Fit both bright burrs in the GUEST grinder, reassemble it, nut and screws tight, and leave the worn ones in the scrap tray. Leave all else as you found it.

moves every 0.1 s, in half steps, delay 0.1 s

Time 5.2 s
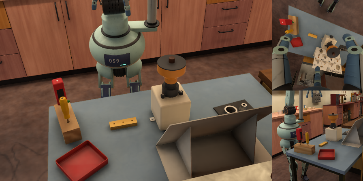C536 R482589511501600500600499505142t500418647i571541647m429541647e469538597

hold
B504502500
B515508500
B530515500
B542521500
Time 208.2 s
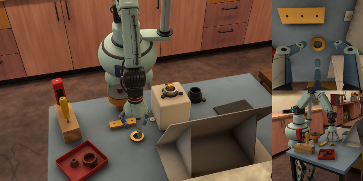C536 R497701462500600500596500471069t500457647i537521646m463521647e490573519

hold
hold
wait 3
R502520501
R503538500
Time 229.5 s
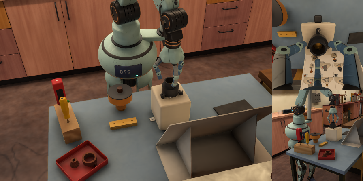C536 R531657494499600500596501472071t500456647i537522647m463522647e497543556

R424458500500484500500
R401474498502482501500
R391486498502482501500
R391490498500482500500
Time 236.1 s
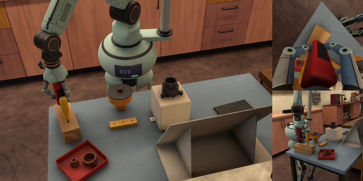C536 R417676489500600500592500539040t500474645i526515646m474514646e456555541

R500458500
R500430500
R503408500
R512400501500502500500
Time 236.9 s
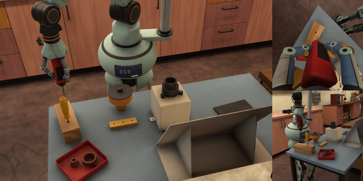C536 R426647490500600500593500536040t500474645i526515646m474514646e470543557

R603484508500504500500t500526487m537482477
R607492508500504500500
R605494509501504498500
R603496508500504497500
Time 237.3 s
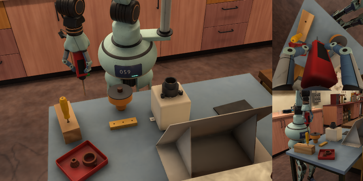C536 R449643492499600500594501533040t500475645i526515646m475515646e479539565

R603496508500504497500
R605496509501506498500
R605496509i463482477
R607498508500504497500
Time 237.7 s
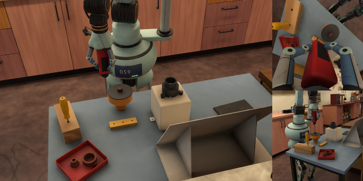C536 R472643495499600501595500530040t500475645i526515646m475515646e483537570

R603502508500504497500
R603514508501504498500
R597530506501504498500
R578554504501504498500
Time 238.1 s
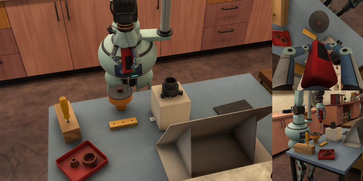C536 R495645497499600501596500527040t500475645i526515646m474515646e486537570

R558576505500504497500
R533590502500504497500
R512592501501504498500
R503574500
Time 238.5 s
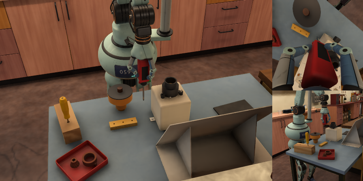C536 R506662498500600501597500524040t500475645i526515646m474515646e489542558

R500552500500502497500
R499524502498502499500
hold
hold
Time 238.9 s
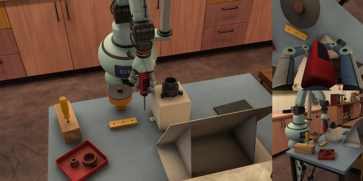C536 R506672498501600501597499522040t500475645i526515646m474515646e490544554

R500498500
Rt500525488i462482477m538482477
hold
R500500500
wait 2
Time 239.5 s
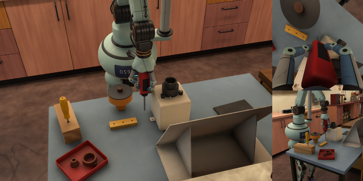C536 R506672498501600501597499522040t500475645i525515646m474515646e490544553

hold
R503498500
R507498500
R510498503
R512498504
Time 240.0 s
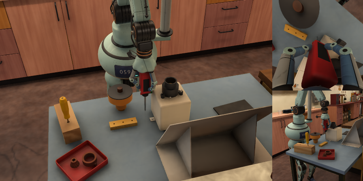C536 R507672498501600501597499522040t500475645i525515646m474515646e491544553

R512498504
R512498504i462482476m538482476
R510498503
R509498501
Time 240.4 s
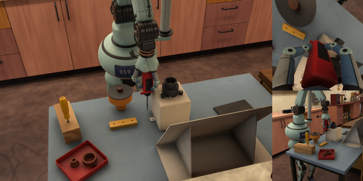C536 R509672499500600501597499522040t500475645i526515646m474515646e492544553

R508500503
hold
hold
hold
hold
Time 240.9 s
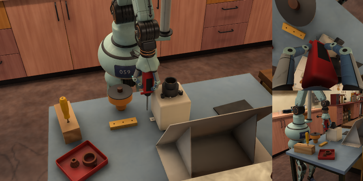C536 R509672499500600501597500523040t500474645i525515646m474515646e492544554

hold
R493490500t500524488i462483475m539483475
R482478497
R480462498
R482450497
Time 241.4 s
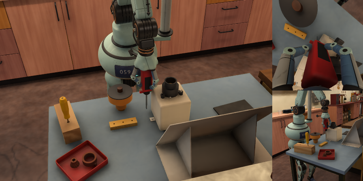C536 R507668498501600501597499522040t500475645i525515646m474515646e490542557

R494428498
R503410500
R513400502
R525404506
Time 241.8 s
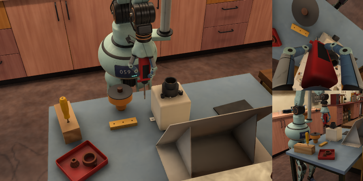C536 R507650498501600501597499522040t500475645i525515646m474515646e487538568

R546414511
R564426517
R576446520
R582466522
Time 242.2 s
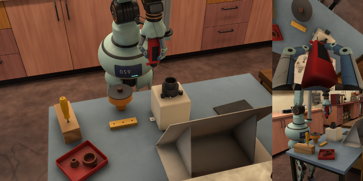C536 R520633502500600501597500522040t500475645i525515646m474515646e487536575

R570488519t500523489i461483475
R549508513
R527520507
R509524501
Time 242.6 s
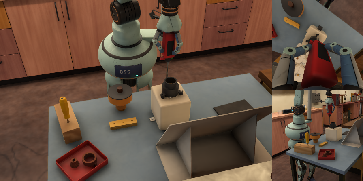C536 R531634506500600501597500523040t500475645i525515646m474515646e489537573

R500514500
hold
hold
hold
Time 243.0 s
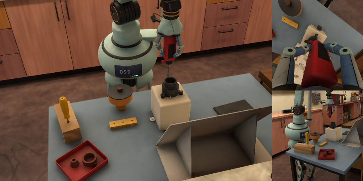C536 R531636505501600501597499522040t500475645i525515646m474515646e489537572

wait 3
R500500500
R500504500
R500508500t500522490i461483474
R500510500
R500510500
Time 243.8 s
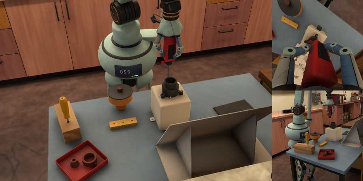C536 R531638505501600501597499522040t500475645i525515646m474515646e489537572

R499508502
Ri462483476m539484476
hold
hold
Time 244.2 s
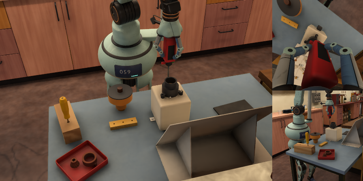C536 R531638506501600501597499522040t500475645i525515646m474515646e489537572

R500506500i462484476m539482475
hold
hold
hold
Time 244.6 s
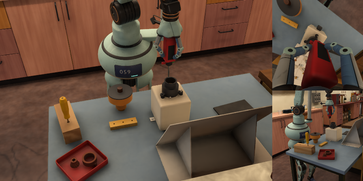C536 R531638506501600501597499523040t500475645i526515646m475516646e489537572

hold
Ri461485476m537483476
hold
hold
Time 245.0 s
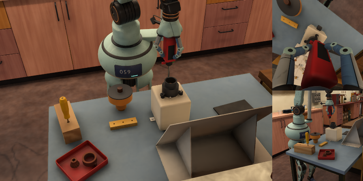C536 R531638506501600501597499523040t500475645i526515646m475516646e489537572

hold
hold
hold
hold
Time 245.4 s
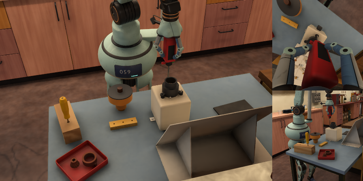C536 R531638506501600501597499523040t500475645i526516646m475516646e489537572

hold
Rt500521491i461485476
hold
R500502500
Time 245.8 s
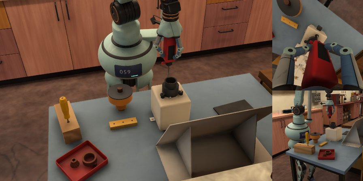C536 R531638506501600501597499522040t500475645i526516646m475516646e489537572

R500496500
R500494500
R500492500
R500490500
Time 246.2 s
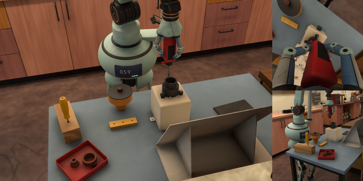C536 R531638506501600501597499522041t500475646i525516646m474516646e489537572

R500490500
R500490500
R500488500
R500490500
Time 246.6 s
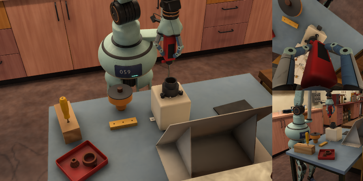C536 R531636505501600501597499522041t500475646i525516646m474516646e489537573

R500494500
hold
hold
R500480500
